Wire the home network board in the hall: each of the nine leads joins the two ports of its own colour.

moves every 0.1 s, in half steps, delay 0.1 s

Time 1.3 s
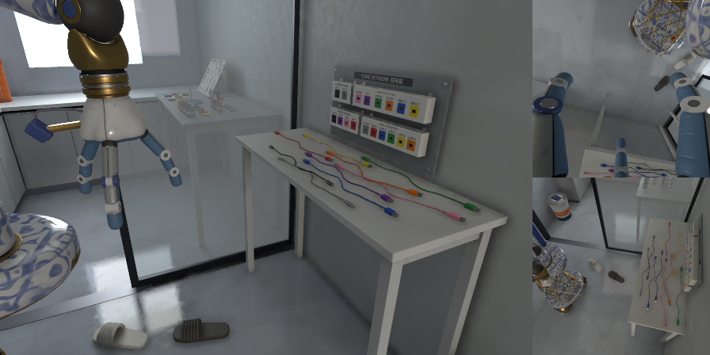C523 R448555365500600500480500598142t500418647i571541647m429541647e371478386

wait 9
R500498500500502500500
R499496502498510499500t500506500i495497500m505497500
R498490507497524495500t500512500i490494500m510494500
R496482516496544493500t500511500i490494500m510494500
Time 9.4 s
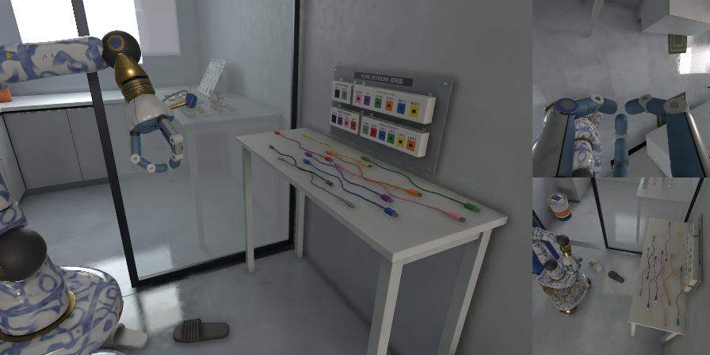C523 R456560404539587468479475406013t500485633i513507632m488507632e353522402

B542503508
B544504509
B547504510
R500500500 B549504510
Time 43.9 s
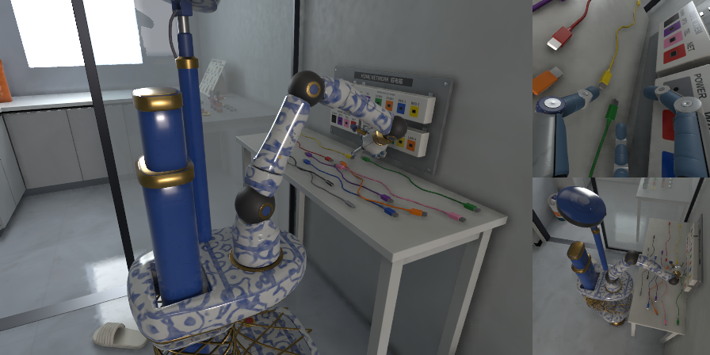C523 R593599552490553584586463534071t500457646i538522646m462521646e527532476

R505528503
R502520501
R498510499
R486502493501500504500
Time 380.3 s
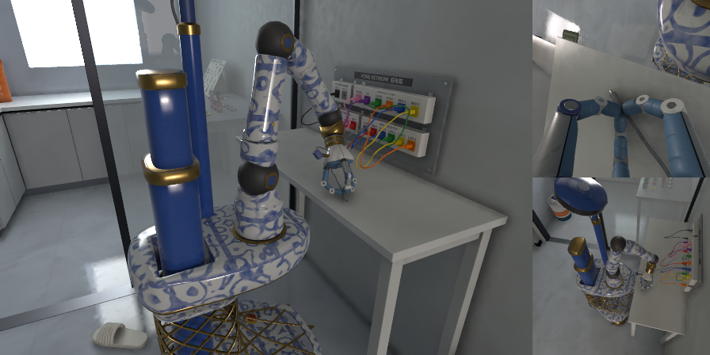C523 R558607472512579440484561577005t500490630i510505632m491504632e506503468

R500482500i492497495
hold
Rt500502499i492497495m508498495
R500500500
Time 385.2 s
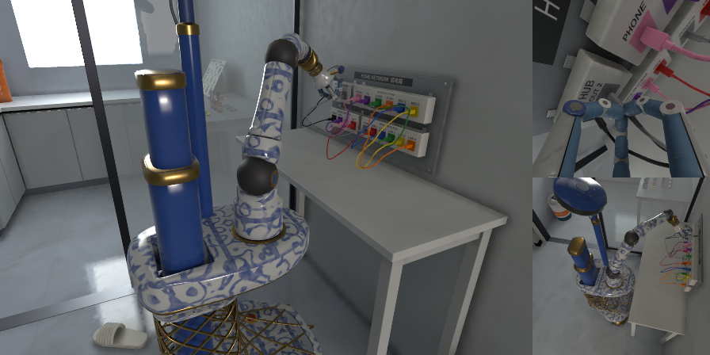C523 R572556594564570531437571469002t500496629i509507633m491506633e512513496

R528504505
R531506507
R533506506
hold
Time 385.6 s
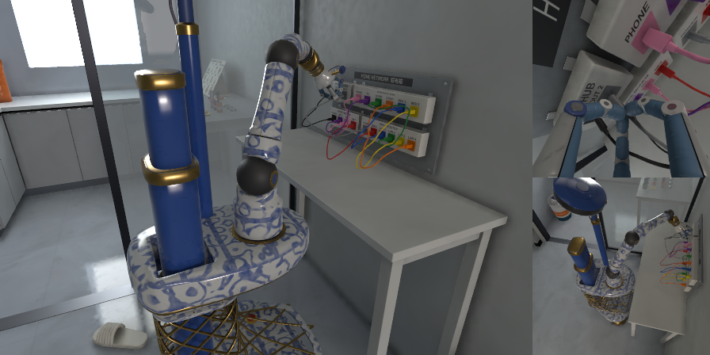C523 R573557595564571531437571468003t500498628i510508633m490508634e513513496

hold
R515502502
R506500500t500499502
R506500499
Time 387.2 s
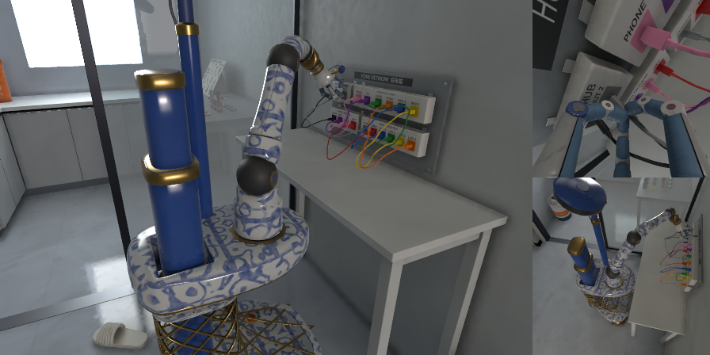C523 R573557595564572526433569472001t500500626i510508634m490509634e514516500

R506500500
hold
hold
R511500501500500500500t500509494i473483471m527482471
R511498501499498502500t500511492i472482468m529482468
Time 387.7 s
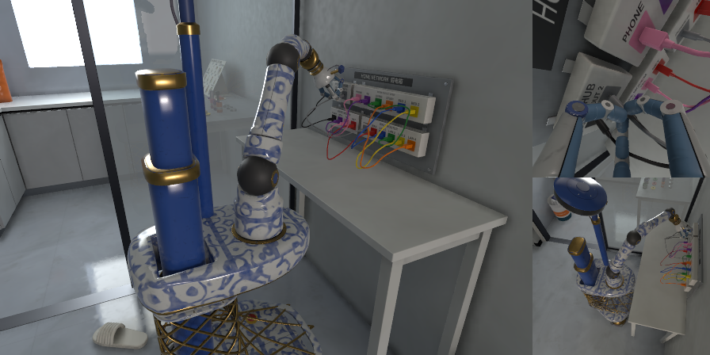C523 R573556595564572526434569472001t500499626i510507634m491507634e513515500

R515498502
R523498502t500506499i470485468m529484468
R528500503
R526500504i470486468m530485468
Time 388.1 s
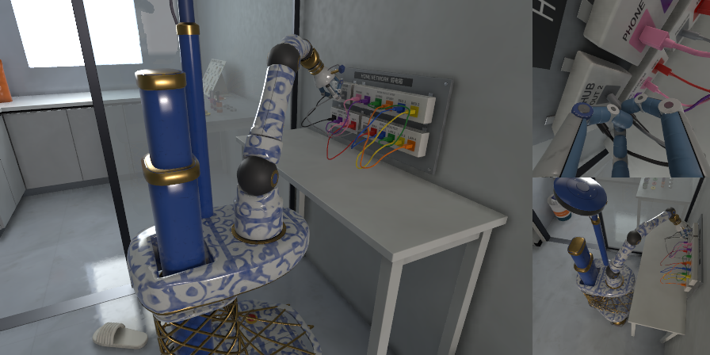C523 R573557595563573526433568471002t500507620i510503633m491503633e514516500

R526502504i469485468
Rt500503500m530484467
R515500502
R507498502
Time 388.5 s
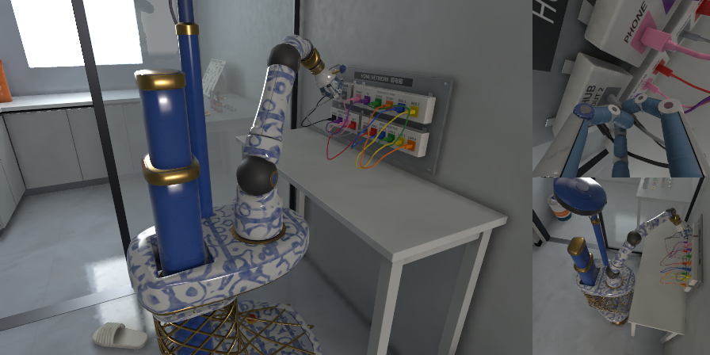C523 R573557595563573526433568470003t500508620i510504633m491504633e514516500

R506498500t500504499i469485467
Rt500505498i468485466m531484466
Rm531485465
Rt500506497i468485465m532485465
hold
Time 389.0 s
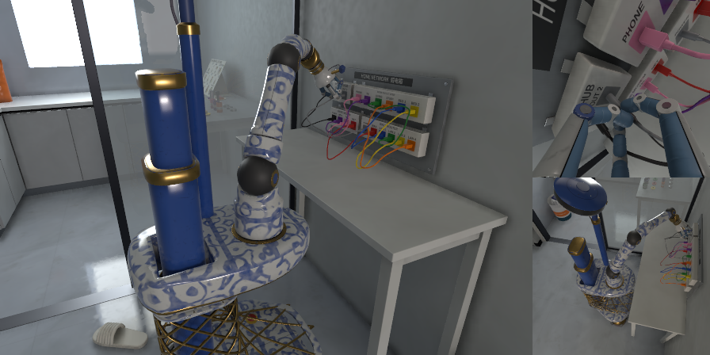C523 R573557595563573526433568471002t500508622i510502635m491502635e514515500

R506498500t500499501i475489475m525489475
R504498499t500487507i489497490m510497490
Rt500480510i502504497m498505497
R502496500t500478511i504506498m496506498
R490494494t500477512i504506498m496507498
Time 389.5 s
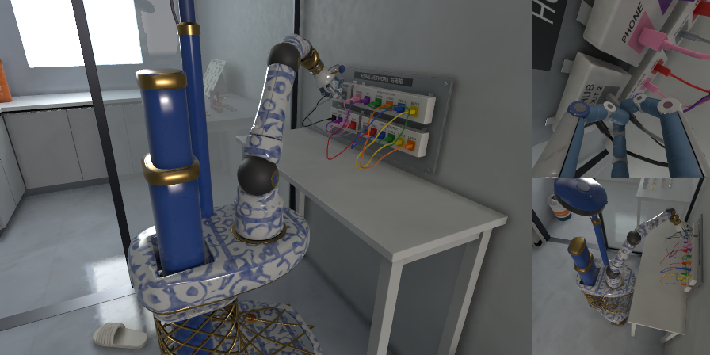C523 R573556595563573526433568471000t500499625i511503633m489503634e513515499

R472492486t500483507i501504499m498503499
R446488472t500493503i500501500m499501500
R423486457t500503499
R414490445t500506498
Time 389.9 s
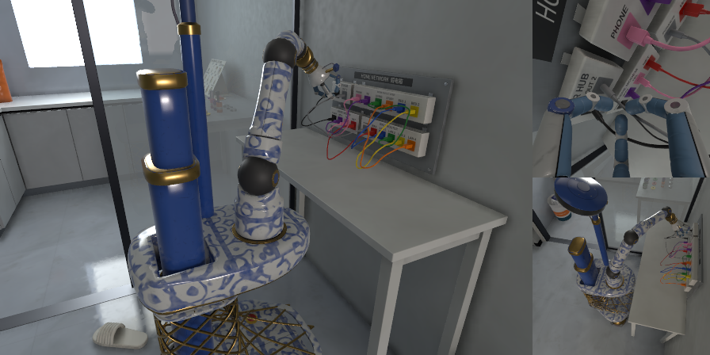C523 R565554591564573526433569471018t500479635i513508632m487508632e510512495

R414498437500502502500
R418498428
R425496422498502500500
R431494416
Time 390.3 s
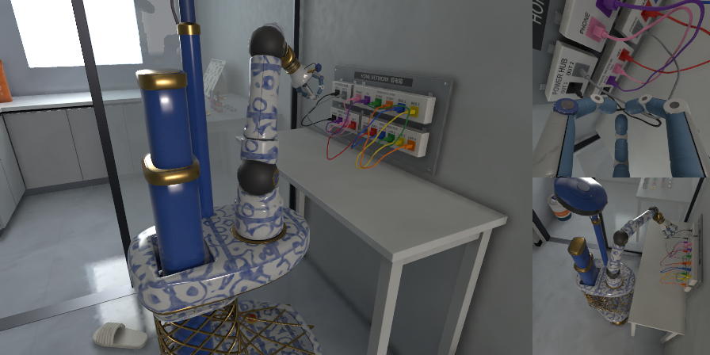C523 R547553577564572526433569472014t500485633i513507632m487508632e501505481

R437492415
R445492419499500502500
R456494433
R469496452
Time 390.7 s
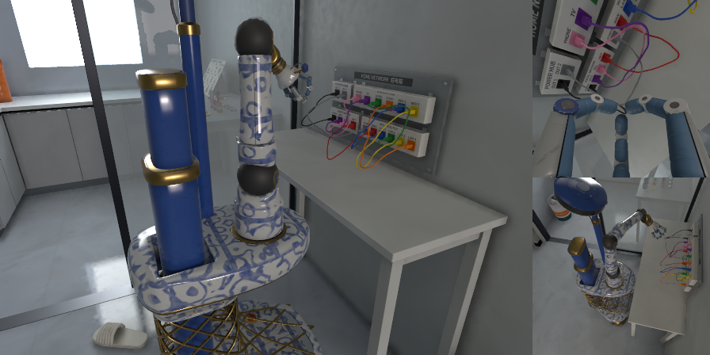C523 R534552559564572526433569472014t500485633i513507632m487508632e494502463

R482496469498498500500
R490498484
R496498493
hold
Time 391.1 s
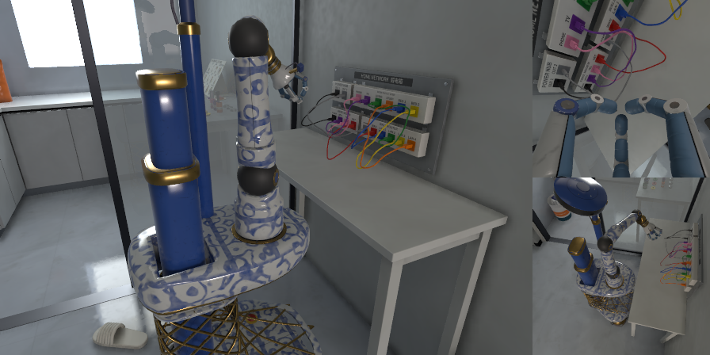C523 R531551554563573527433569471014t500485633i513507632m487508632e491502455

hold
Rt500494500i505503500m495503500
Rt500489500i510506500m490506500
Rt500484501i514508500m486508500
Rt500484505i516509507m484509507
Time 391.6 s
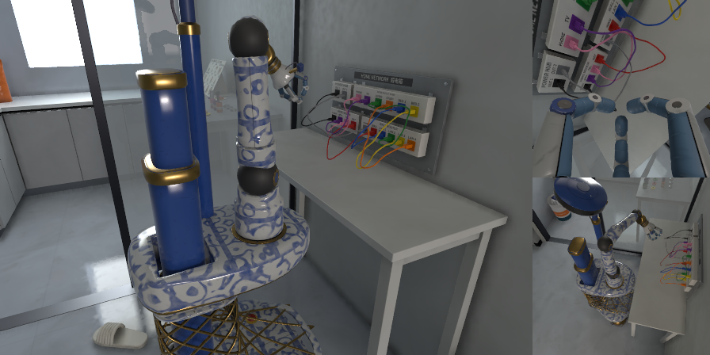C523 R531551554563573526433568471023t500480633i516509632m483510632e491502455

Rt500488506
hold
hold
hold
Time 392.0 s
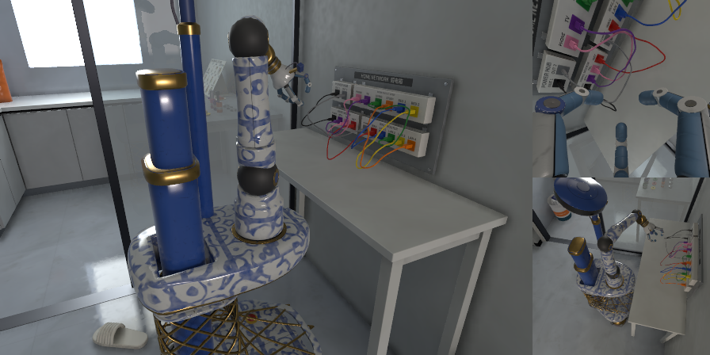C523 R531551554563573526433568471057t500463639i531518639m468518639e491502455

hold
hold
hold
hold
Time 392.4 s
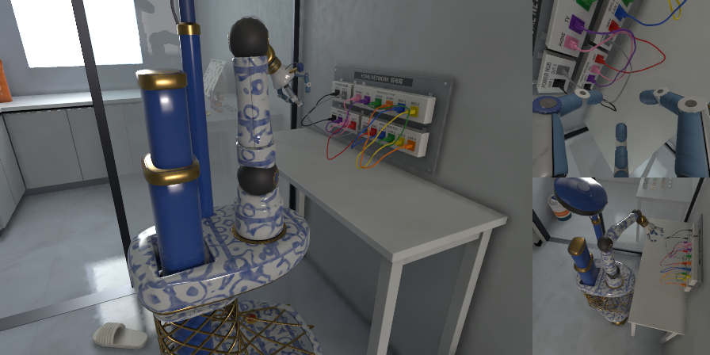C523 R531551554563573526433568471058t500463639i532518639m468519639e491502455

hold
hold
R515498494t500504496i496498493m504497493
R534498487499500502500t500511493i491495493m509495493
R564496478t500511494i490494494m510494494
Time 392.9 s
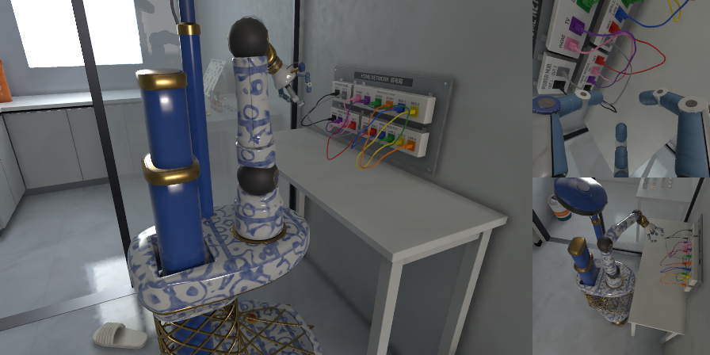C523 R533551553563573526433568471053t500465637i529517636m470517636e491502455

R592496471i491495498m509495498
R607494465500498502500i494496500m509495500
R610496462t500502500i496497500m504498500
R611494460t500502500i496497500m504498500
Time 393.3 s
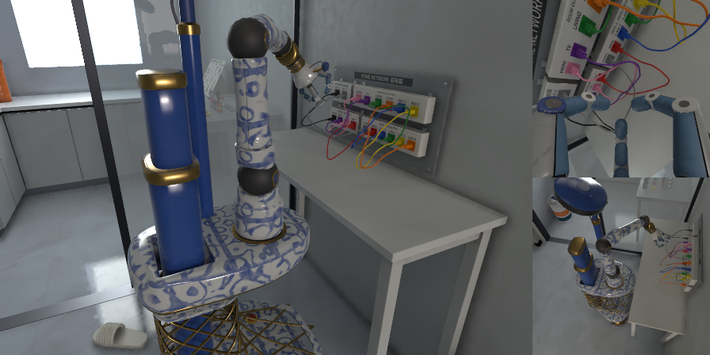C523 R552550547561575527432567470031t500475632i520511633m481511633e491502452

R611494458t500503500
R611494456t500503500i499500500m501500500
R607496457500498500500t500506498i494497496m506496496
R596498463t500502500i499500500m501499500
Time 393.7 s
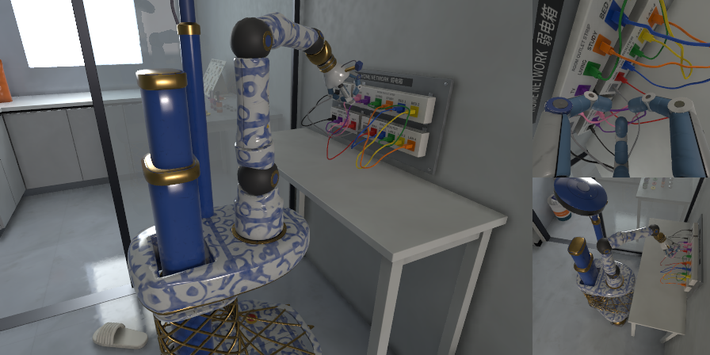C523 R576549538561575527432567470025t500478632i517509633m483510633e493502452

R581498471t500502500i497498499m503498499
R558498485t500507497i491495495m509495495
R540498496t500501500i499500500m501500500
R521500501t500500501i503502502m497502502
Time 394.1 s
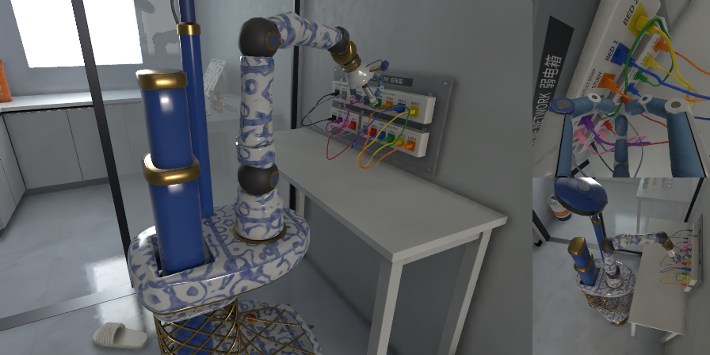C523 R592549533560575527432566469011t500484630i510506629m490506629e497501456

R509500502502498500500
hold
hold
hold
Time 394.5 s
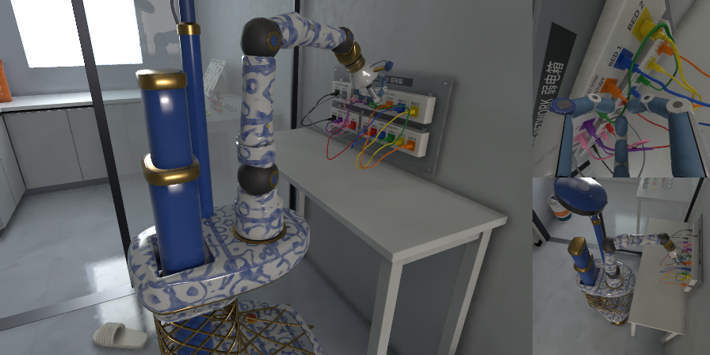C523 R594549533560575528432567469020t500482632i515509632m485509632e498502458

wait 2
Re507500494
hold
Re510500491
hold
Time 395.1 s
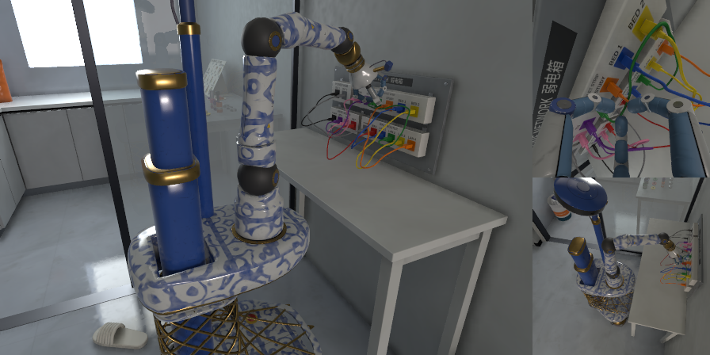C523 R593549533560575528432567469020t500482632i515509632m485509633e499502457

Re512502491
Re514502488
Re516502488
R496498493500498500500t500501500i499500500m501499500
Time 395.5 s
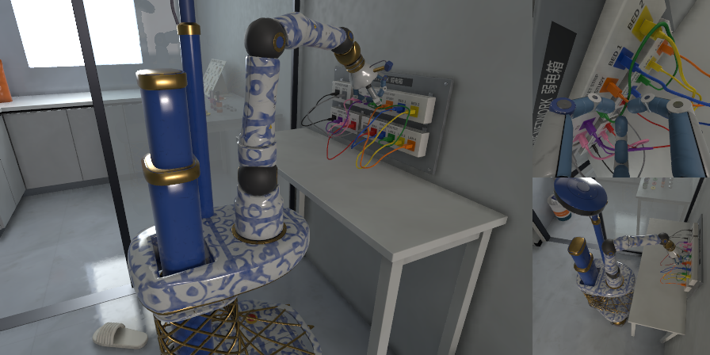C523 R593549533560574528432567469020t500482632i515509632m485509633e501502455

R487496481498494500500t500505497i494496496m507496496e510504458
R471492458498488500500t500502500i498499500m502499500
R451490436500482500500t500504498i495497497m505497497
R436486417502484500500t500509495i489493492m511494492
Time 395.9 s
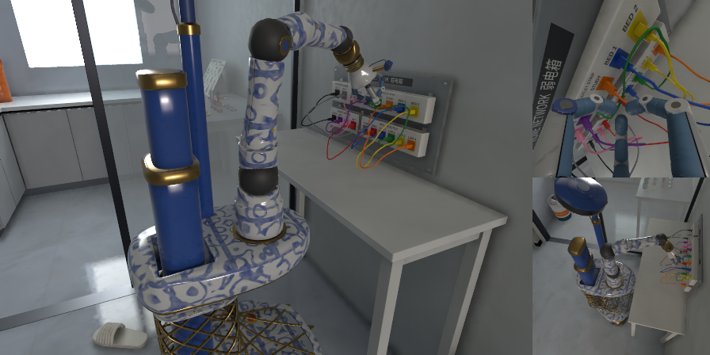C523 R590548529559575530434566465012t500485631i512507631m488507631e503503445

R428488411501490498500t500500501i499500500m501499500
R423492414501496498500t500503499i495497498m505497498
R419492415501502498500t500495504i506504505m494504505
R421492423500508500500i505503504
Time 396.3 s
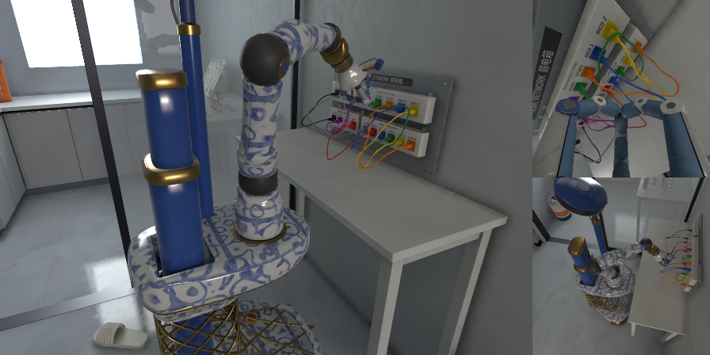C523 R576546511558573537438568461004t500488630i508504629m492504629e500512417

R428492436497514503500m495503503
R443494454495516505500
R462496470497514505500
R477496483499510504500
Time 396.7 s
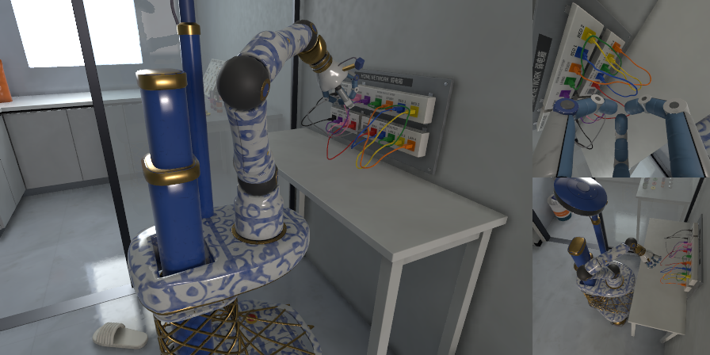C523 R561544497561573532435568466013t500485632i512507632m488507632e490520405

R488498493499506502500
hold
R498500500
hold
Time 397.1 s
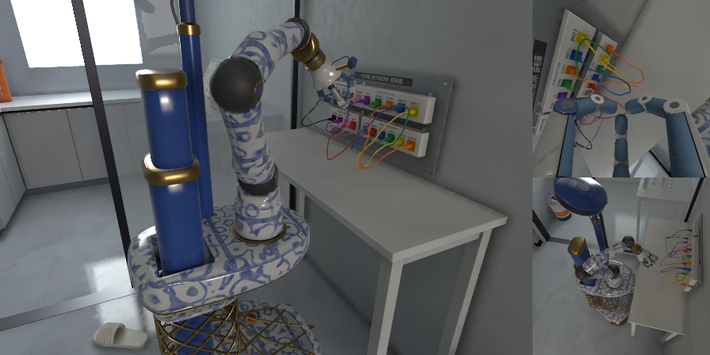C523 R558544495561574528433567469013t500485632i513507632m488507632e488520405

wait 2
Rt500495500i505503500m495503500
Rt500489500i510506500m490506500
Rt500484500i514508500m486508500
Rt500484504i516509506m484509506
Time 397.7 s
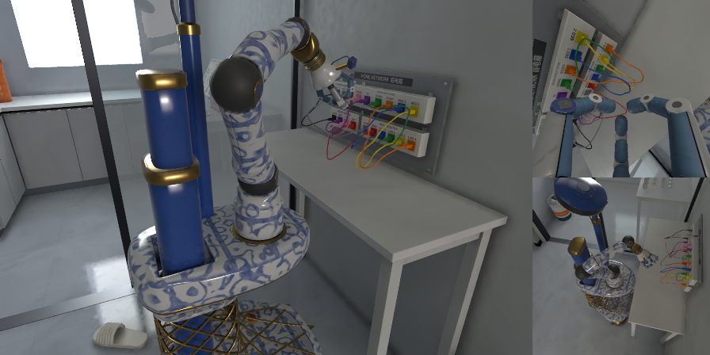C523 R557544495561574528433567469022t500481633i516509632m484509632e488520405

Rt500488506i512507507m488507507
hold
hold
hold
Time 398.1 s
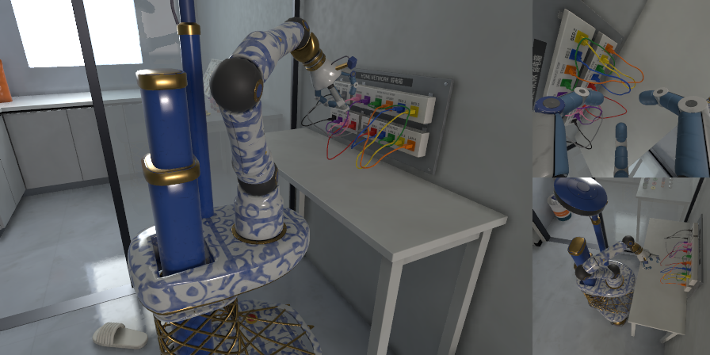C523 R557544495561574528433567469057t500464638i532518639m469518639e488520405

hold
hold
hold
Rt500499501
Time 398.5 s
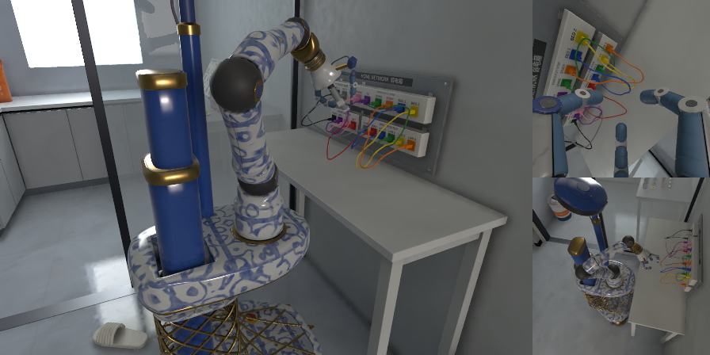C523 R557544495561574528433567469058t500464639i532519639m468518639e488520405

hold
hold
hold
hold
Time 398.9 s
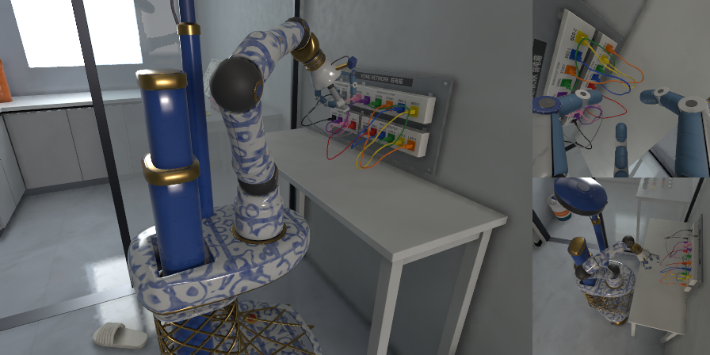C523 R557544495561574528433567469059t500463640i532519639m468518639e488520405

hold
hold
hold
hold
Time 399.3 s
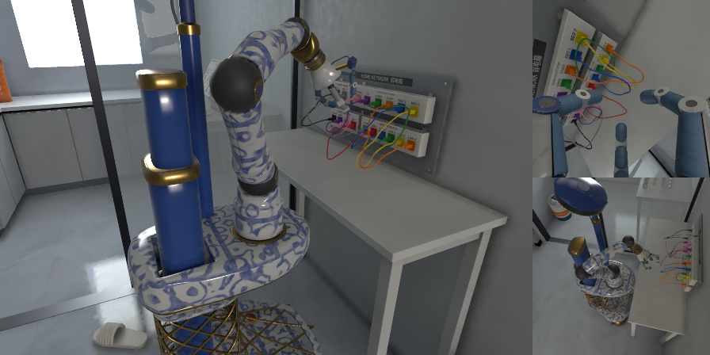C523 R557544495561574528433567469059t500462640i532519639m468518639e488520405

done
